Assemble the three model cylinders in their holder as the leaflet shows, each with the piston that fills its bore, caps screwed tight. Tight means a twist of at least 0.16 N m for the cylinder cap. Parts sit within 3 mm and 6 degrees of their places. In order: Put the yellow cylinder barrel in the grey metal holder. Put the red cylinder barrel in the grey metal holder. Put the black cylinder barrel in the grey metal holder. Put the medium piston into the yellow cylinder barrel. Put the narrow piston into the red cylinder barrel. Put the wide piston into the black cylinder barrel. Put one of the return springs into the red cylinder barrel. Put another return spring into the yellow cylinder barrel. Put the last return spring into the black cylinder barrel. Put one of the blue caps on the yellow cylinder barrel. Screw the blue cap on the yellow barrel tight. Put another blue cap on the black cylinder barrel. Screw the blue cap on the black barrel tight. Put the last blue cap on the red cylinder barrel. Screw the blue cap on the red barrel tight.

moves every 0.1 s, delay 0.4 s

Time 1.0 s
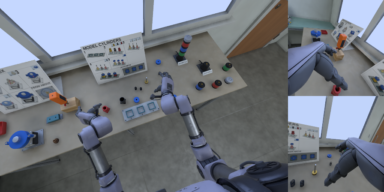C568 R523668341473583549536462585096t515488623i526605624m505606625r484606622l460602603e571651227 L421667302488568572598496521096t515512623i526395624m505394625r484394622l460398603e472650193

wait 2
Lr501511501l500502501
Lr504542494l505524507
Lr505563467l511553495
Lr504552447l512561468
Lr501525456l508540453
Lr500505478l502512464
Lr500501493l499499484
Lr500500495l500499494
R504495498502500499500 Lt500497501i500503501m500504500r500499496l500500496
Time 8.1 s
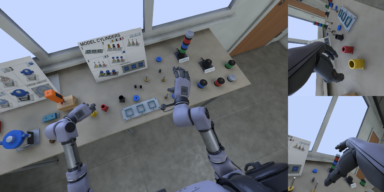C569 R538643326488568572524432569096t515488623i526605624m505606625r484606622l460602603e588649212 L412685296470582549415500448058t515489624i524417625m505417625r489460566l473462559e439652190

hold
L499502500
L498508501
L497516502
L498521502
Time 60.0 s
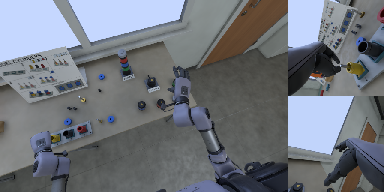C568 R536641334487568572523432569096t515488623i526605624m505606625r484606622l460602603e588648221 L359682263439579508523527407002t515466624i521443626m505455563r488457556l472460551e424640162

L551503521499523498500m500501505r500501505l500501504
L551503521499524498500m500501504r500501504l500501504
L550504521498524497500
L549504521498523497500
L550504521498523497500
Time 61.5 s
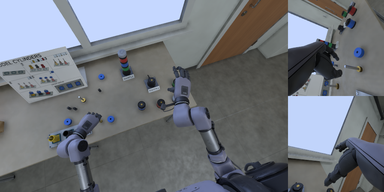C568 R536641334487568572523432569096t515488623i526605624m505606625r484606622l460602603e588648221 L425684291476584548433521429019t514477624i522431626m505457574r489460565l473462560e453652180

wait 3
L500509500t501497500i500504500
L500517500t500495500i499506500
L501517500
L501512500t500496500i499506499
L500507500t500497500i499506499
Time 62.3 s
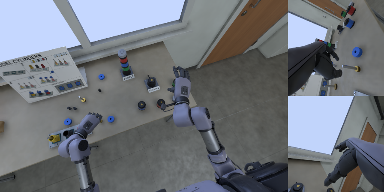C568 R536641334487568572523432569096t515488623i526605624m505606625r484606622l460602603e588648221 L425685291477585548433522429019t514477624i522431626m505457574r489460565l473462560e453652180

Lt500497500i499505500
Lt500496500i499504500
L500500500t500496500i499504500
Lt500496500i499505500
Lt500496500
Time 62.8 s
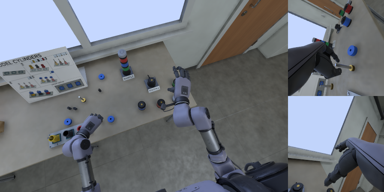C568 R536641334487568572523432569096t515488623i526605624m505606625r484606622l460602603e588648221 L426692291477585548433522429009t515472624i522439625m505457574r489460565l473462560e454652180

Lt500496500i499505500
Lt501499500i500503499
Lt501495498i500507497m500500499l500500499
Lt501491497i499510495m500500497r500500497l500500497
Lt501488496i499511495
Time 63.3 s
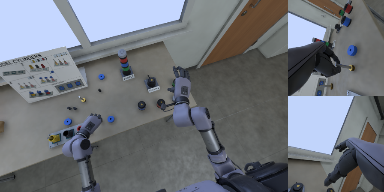C568 R536641334487568572523432569096t515488623i526605624m505606625r484606622l460602603e588648221 L425692291477585548433522429001t515467624i521445626m505457574r489460565l473462560e454652180

L500500500m500500497r500500497
Lm500500497r500500497l500500498
Lt503489497m500500497l500500498
L500497500t504489497m500500497r500500497l500500498
L499486499m500500497r500499497l500500498
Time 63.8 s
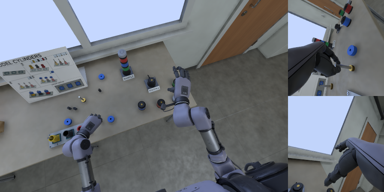C568 R536641334487568572523432569096t515488623i526605624m505606625r484606622l460602603e588648221 L425692291477585548433522429000t514466624i521447625m505457571r489459563l473462557e454652180

L495473498500498500500
L481466491500491501500m500500497r500499497l500499498
L467467483500484501500
L457471478500480501500
L454476477500479501500m500499498r500499499l500499498
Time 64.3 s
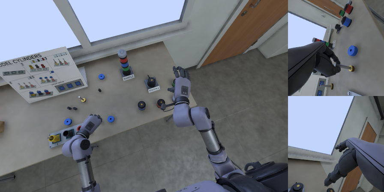C568 R536641334487568572523432569096t515488623i526605624m505606625r484606622l460602603e588648221 L425690291477585548433522429000t514466624i521447625m505456567r488459559l473462555e453652180

L459485480500481501500
L466494484500484501500
L480506491500490501500
L492512496
L499510499
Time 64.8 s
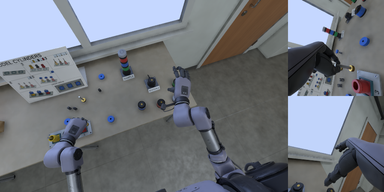C568 R542639330487568572524432569096t515488623i526605624m505606625r484606622l460602603e593647216 L414673279465585540452521415000t514466624i521447625m505456564r488458556l473461552e447647165

hold
hold
hold
hold
hold
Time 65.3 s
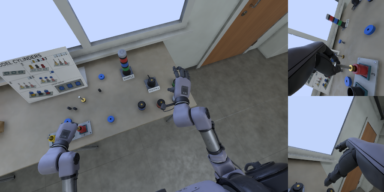C568 R536641334487568572523432569096t515488623i526605624m505606625r484606622l460602603e588648221 L399676277458584534467521408000t514466624i521447625m505455563r488457556l472460551e438645164

hold
L500501500501500499500
L501502500502500499500
L500503500
hold
L500502501
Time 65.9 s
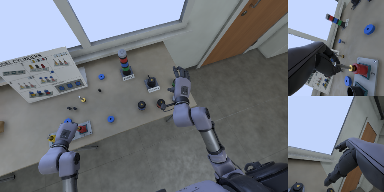C568 R536641334487568572523432569096t515488623i526605624m505606625r484606622l460602603e588648221 L399676277458584534467521408000t514466624i521447625m505455563r488457556l472460551e438646164

L500503500
L500504500
L500504500
hold
hold
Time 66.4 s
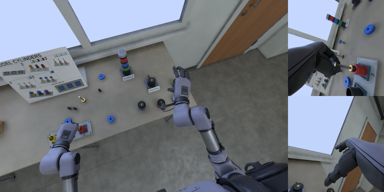C568 R536641334487568572523432569096t515488623i526605624m505606625r484606622l460602603e588648221 L399677277459584535467522408000t514466624i521447625m505455563r488457556l472460551e438645164

hold
L500507500
L500514500
L500519500t504488496l500499500
L500519500
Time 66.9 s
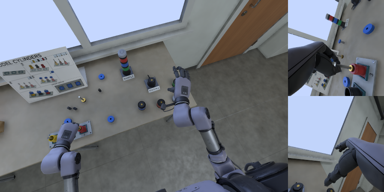C568 R536641334487568572523432569096t515488623i526605624m505606625r484606622l460602603e588648221 L399679277459584535467522408000t514466624i521447625m505455563r488457556l472460551e439646164

L500516499
L500512499
L500506500
hold
L500500500
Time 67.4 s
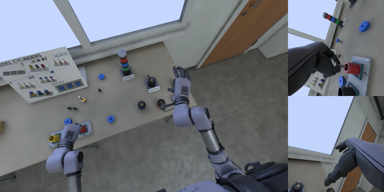C568 R536641334487568572523432569096t515488623i526605624m505606625r484606622l460602603e588648221 L399686277459584536467523408000t514465624i521447625m505455563r488457556l472460551e441647165

hold
Lt502492498i499507498
Lt501497499i500503499
L500499500t500501500i500500499
Li500500499
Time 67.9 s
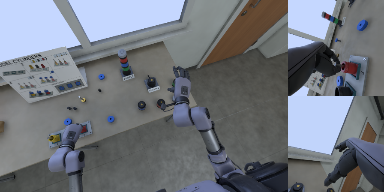C568 R536641334487568572523432569096t515488623i526605624m505606625r484606622l460602603e588648221 L399689277459584536467522408000t515465624i521447625m505455563r488457556l472459551e442647165

L500496500t500501500i500499500
L500485500i500499500
L500474503t500503500i500497500
L497470517500501500500t501507500i501491500m500501503r500501503l500501502
L493474534501502501500t500510500i501488500m500501507r500502506l501502505
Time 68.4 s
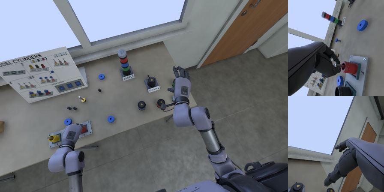C568 R536641334487568572523432569096t515488623i526605624m505606625r484606622l460602603e588648221 L399689277459584535467522408002t514467624i521445625m505455563r488457556l472459551e442647165

L491484548501503502500t500508500i501489500m500502507r500502508l501503505
L491496554501504502500t500504500m500500506l500502506
L491503557501504502500m500500505r500501504
L490505555501504502500m500499504l500500503
L490506554501503502500r500500502
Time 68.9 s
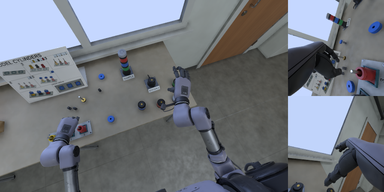C569 R539636328487568572523432569096t515488623i526605624m505606625r484606622l460602603e591644215 L400672280458583537465523409014t515475624i522435625m505457567r488459560l473461554e442644165

L490507554502503502500
L492510546502503502500
L494514535
L497516519500501501500
L499514506
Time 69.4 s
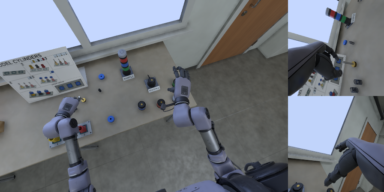C568 R536641334487568572523432569096t515488623i526605624m505606625r484606622l460602603e588648221 L392678316458581541458523412018t515477624i522431625m505456574r489460565l473462559e439651202

L500509499
hold
L500501500
hold
hold
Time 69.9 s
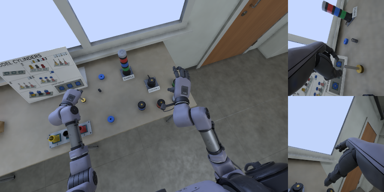C568 R536641334487568572523432569096t515488623i526605624m505606625r484606622l460602603e588648221 L390685328458580543455523414018t515477624i522431625m505456574r489460566l473462559e437648218

L500500499
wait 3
L500509501t500497500i500501500
L500517501t501496500i500503500
L500518500
L500513499t500496500i500503500
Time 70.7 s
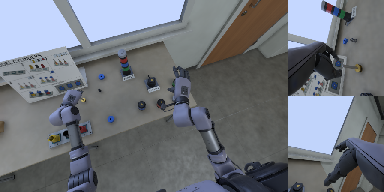C568 R536641334487568572523432569096t515488623i526605624m505606625r484606622l460602603e588648221 L390685328458580543455523414018t515477624i522431625m505456574r489460566l473462559e438648218

L500507499i500503500
Lt500497500
Lt500497500i500503500
Lt500497500i500503500
Lt500497500
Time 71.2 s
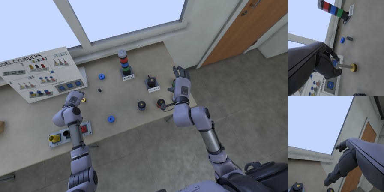C568 R536641334487568572523432569096t515488623i526605624m505606625r484606622l460602603e588648221 L390691328458580543455523414013t515473624i522434625m505456574r489460566l473462559e438648218

Lt500497500i500503500
Lt500497500i500503500
Lt500497500i500503500
Lt500497500i500503500
Lt500497500i500503500
Lt500496500i500503500
Lt500501500i500504500
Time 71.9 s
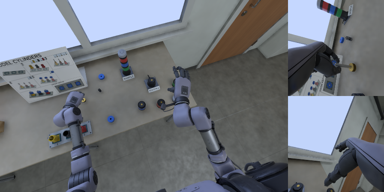C568 R536641334487568572523432569096t515488623i526605624m505606625r484606622l460602603e588648221 L390692328458580543455523414004t515467624i522440625m505456574r489460566l473462559e438648218

Lt500498499i500502499
Lt501493497i500506497m500500498r500500498l500500498
Lt501487496i499509496m500500497r500500497
Lt501489497m500500497l500500497
Lm500500497r500500497
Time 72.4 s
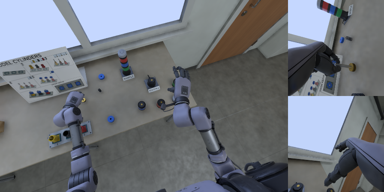C568 R536641334487568572523432569096t515488623i526605624m505606625r484606622l460602603e588648221 L390692328458580543455523414000t515464625i521443626m505456574r489460566l473462559e438648218

Lm500500497r500500497l500500498
Lm500500497l500500498
Lt503491497m500500497r500500497l500500498
hold
Lm500500497r500499497l500499498
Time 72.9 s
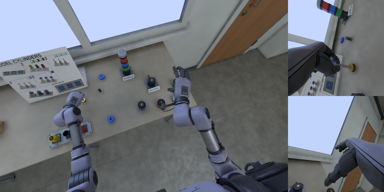C568 R536641334487568572523432569096t515488623i526605624m505606625r484606622l460602603e588648221 L390692328458580543455523414000t514463624i521444625m505456571r489460563l473462556e438648218

hold
L500498500m500500497r500499498l500499498
L500488500
L499477497
L496471482501496500500m500499499r500499499l500499499
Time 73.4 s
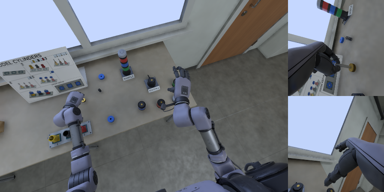C568 R536641334487568572523432569096t515488623i526605624m505606625r484606622l460602603e588648221 L390692328458580543455523414000t514463624i521444625m505456566r488459559l473462554e438648218

L493473465501493499500
L493480453500491499500
L491485450500490500500
L491488450500489500500
L490489448501489499500
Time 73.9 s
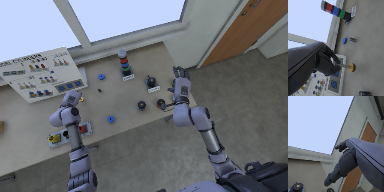C568 R536641335487568572523432569096t515488623i526605624m505606625r484606622l460602603e588648221 L389684325457580543457524413000t515463624i521444625m505456563r488458557l473461552e438649214

L490490449501489499500
L490490448500489500500
L490490449500489500500
L491492451500489500500
L492499460501491500500
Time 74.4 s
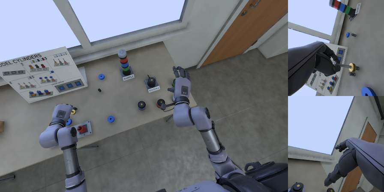C568 R536641334487568572523432569096t515488623i526605624m505606625r484606622l460602603e588648221 L385676299452580535474525407000t515463624i521444625m505455563r488458556l472460551e436651189

L495506470501493500500
L497511483
L499512494
L500508500
hold
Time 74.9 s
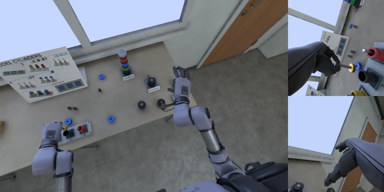C568 R542639330487568572524432569096t515488623i526605624m505606625r484606622l460602603e593647216 L385670271447580527491526404000t515463624i521444625m505455563r488458556l472460551e434641159

hold
hold
hold
hold
hold
